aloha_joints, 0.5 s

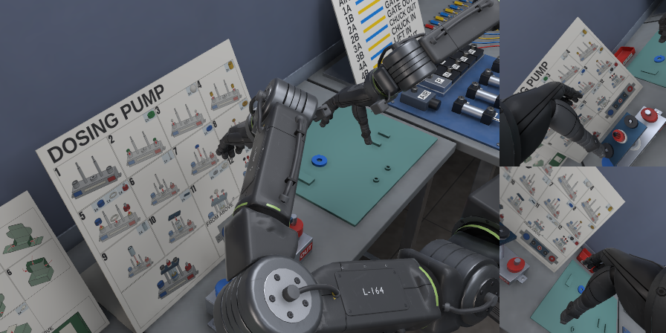R joints 129 18 -105 113 86 -67 83, 450 43 254, 0 0 -100, 97 25 0, 81, tips 13 -10 103, 18 89 104, 3 90 105, -11 90 102, -24 88 86. L joints 161 69 -133 124 94 -74 51, 439 279 301, 0 0 -100, -100 0 0, 81, tips 13 10 103, 18 -89 104, 3 -90 105, -11 -90 102, -24 -88 86. Torso joints 692. Base. Camera -143 713 934, 61 -44 -66, -60 -80 -2
[2.814, 1.200, -2.327, 2.171, 1.636, -1.298, 0.883, 1.00, 0.013, 0.010, 0.103, 0.018, -0.089, 0.104, 0.003, -0.090, 0.105, -0.011, -0.090, 0.102, -0.024, -0.088, 0.086, 2.260, 0.318, -1.836, 1.972, 1.508, -1.168, 1.457, 1.00, 0.013, -0.010, 0.103, 0.018, 0.089, 0.104, 0.003, 0.090, 0.105, -0.011, 0.090, 0.102, -0.024, 0.088, 0.086, 0.692, 0.000, 0.000, 0.000]

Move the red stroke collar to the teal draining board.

[2.813, 1.188, -2.323, 2.173, 1.639, -1.296, 0.893, 1.00, 0.013, 0.010, 0.103, 0.018, -0.089, 0.104, 0.003, -0.090, 0.105, -0.011, -0.090, 0.102, -0.024, -0.088, 0.086, 2.261, 0.330, -1.837, 1.982, 1.506, -1.166, 1.456, 1.00, 0.013, -0.010, 0.103, 0.018, 0.089, 0.104, 0.003, 0.090, 0.105, -0.011, 0.090, 0.102, -0.024, 0.088, 0.086, 0.692, -0.005, 0.114, 0.174]
